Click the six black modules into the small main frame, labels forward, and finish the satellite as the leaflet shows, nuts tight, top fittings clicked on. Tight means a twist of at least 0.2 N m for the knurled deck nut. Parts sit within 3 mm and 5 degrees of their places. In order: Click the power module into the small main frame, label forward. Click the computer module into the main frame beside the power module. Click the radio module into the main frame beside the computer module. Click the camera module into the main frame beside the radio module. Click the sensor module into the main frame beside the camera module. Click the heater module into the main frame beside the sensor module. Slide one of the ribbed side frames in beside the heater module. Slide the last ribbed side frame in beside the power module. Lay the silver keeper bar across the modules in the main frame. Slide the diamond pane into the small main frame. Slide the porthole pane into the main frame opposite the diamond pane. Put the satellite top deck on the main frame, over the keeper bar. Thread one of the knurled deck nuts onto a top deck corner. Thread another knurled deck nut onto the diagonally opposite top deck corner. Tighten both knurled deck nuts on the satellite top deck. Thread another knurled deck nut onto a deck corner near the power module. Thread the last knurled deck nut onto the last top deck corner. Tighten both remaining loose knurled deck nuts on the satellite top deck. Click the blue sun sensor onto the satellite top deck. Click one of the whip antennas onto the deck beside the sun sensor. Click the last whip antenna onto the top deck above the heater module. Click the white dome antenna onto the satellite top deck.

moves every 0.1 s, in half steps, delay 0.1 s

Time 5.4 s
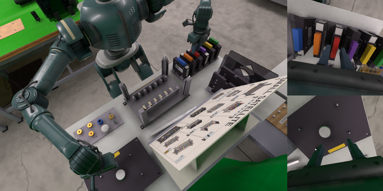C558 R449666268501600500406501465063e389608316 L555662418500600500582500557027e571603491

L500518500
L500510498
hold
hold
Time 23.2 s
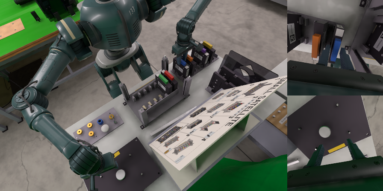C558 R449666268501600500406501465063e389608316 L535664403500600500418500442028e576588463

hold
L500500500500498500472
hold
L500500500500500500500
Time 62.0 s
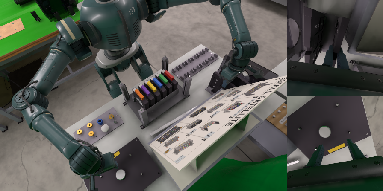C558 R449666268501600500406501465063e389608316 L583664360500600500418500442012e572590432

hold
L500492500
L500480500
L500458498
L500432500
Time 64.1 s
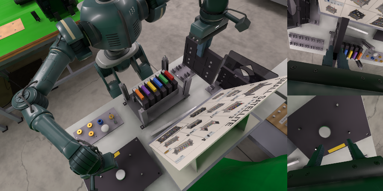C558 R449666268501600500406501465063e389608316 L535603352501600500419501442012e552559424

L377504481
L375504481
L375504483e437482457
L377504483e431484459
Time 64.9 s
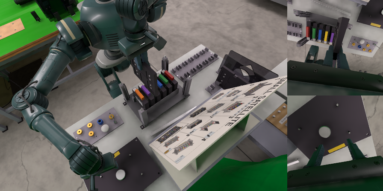C558 R449666268501600500406501465063e389608316 L483606343501600500419501442012e524554406

L417544488
L450558492
L478556496
L494538500
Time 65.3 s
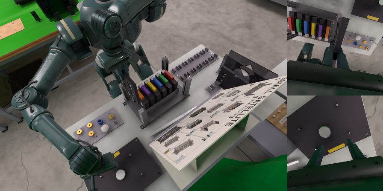C558 R449666268501600500406501465063e389608316 L470616341500600500419500442012e517558400

L500522500
L502510500
L500504500
hold
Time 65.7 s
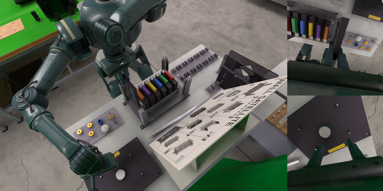C558 R449666268501600500406501465063e389608316 L470620341500600500419500442012e518559399

L500500500
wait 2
L500508500
L500518500
L502528500
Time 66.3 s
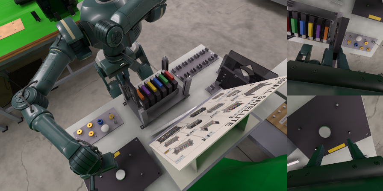C558 R449666268501600500406501465063e389608316 L470622341500600500419500442012e518559399

L502534500
L500544500
L498556500
L500570500
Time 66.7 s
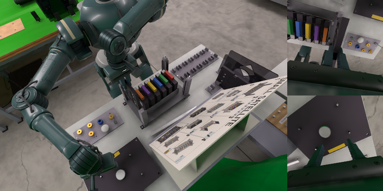C558 R449666268501600500406501465063e389608316 L470630341500600500419500442012e519561398

L500580502
L500584502
L500582500
L500566500
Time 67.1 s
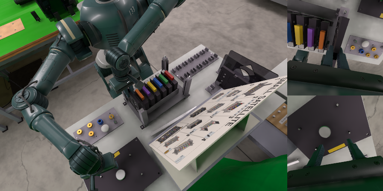C558 R449666268501600500406501465063e389608316 L470649341500600500418500442012e519569393

L500550500
L500534500
L500522500
L500510500
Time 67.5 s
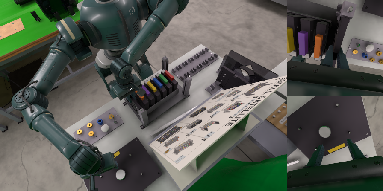C558 R449666268501600500406501465063e389608316 L470657341500600500418500442012e519573391

hold
hold
L500506500500500500515
hold
hold
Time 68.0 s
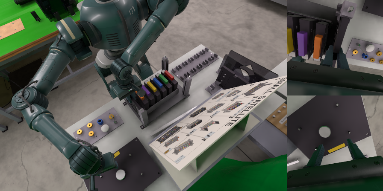C558 R449666268501600500406501465063e389608316 L470658341500600500418500442020e519573390

hold
L500492500
L500480500
L500458500
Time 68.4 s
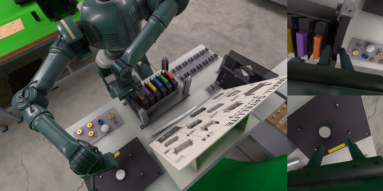C558 R449666268501600500406501465063e389608316 L470657341500600500418500442027e519572391

L500434500
L514426503
L535434509e524464530
L563454513
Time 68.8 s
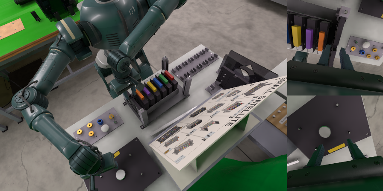C558 R449666268501600500406501465063e389608316 L472644342500600499419500442027e522565396

L587480517
L607496520502500500500
L621502523
L624504525
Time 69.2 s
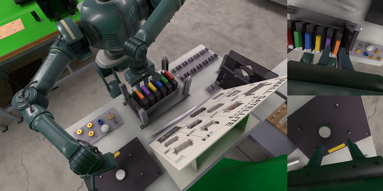C558 R449666268501600500406501465063e389608316 L488639345500600500418500442027e533563402

L626504526
L624504525
L624502525
L626502526e556510560
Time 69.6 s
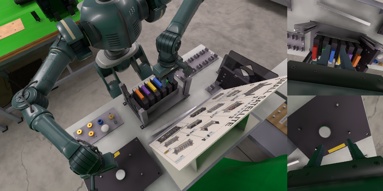C558 R449666268501600500406501465063e389608316 L518640352500600500418500442027e553566418

L626502526
L624502525
L626504526
L624504525
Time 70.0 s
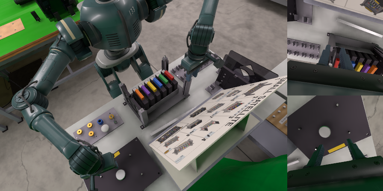C558 R449666268501600500406501465063e389608316 L545641358500600500418500442027e563570430

L624502525
L624500525e523518536
L625502523e524532530
L619508523e524540522
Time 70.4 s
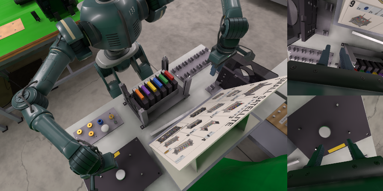C558 R449666268501600500406501465063e389608316 L572641364500600501419500442027e569576438

L611516522e519538513
L587528517e510524505
L557548510e508528499
L530554504e506524498
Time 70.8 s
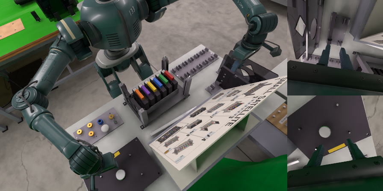C558 R449666268501600500406501465063e389608316 L592646369500600501419500442027e572583440

L512542503
L502524500
L498512500
L498506500
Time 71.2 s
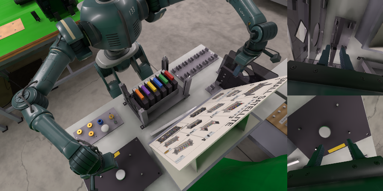C558 R449666268501600500406501465063e389608316 L595654369500600501419501442027e573585439

L500502500
hold
hold
hold
L500510498
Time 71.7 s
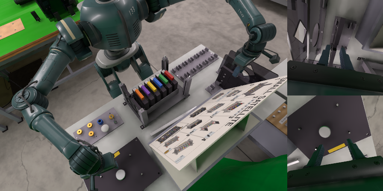C558 R449666268501600500406501465063e389608316 L595654369500600501419501442027e573585439

L500522498
L500534500
L500540500498500498500
L500534500
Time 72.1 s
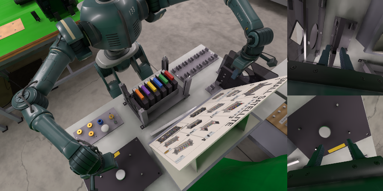C558 R449666268501600500406501465063e389608316 L595661369501600500418501442027e573588439

L500524500500500500500
L500512500
L500506500
L500504500
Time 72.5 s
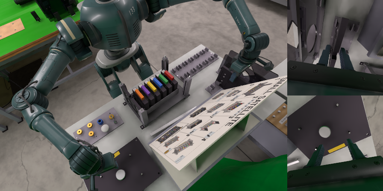C558 R449666268501600500406501465063e389608316 L595664369501600500418501442027e574589438

hold
hold
hold
L500500500500500500473
hold
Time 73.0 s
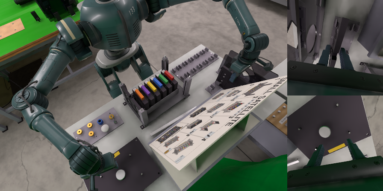C558 R449666268501600500406501465063e389608316 L595664369501600500418501442022e574590438

hold
hold
hold
hold
L500492500
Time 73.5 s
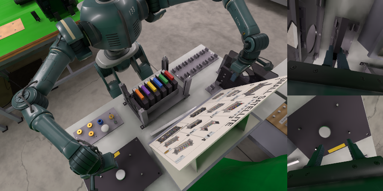C558 R449666268501600500406501465063e389608316 L595664369501600500418501442012e574590438

L500482500
L498458500
L498432500
L492406501
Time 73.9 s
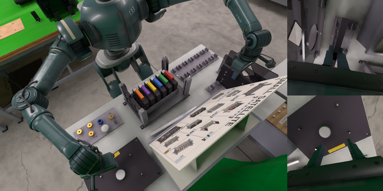C558 R449666268501600500406501465063e389608316 L595656369501600500418501442012e573586439

L482390503
L464384505e485446517
L445390510e482444521
L429402515
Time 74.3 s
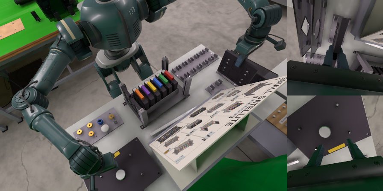C558 R449666268501600500406501465063e389608316 L588633370501600500419501442012e570576443

L415414516
L402430519
L392442520
L386450522
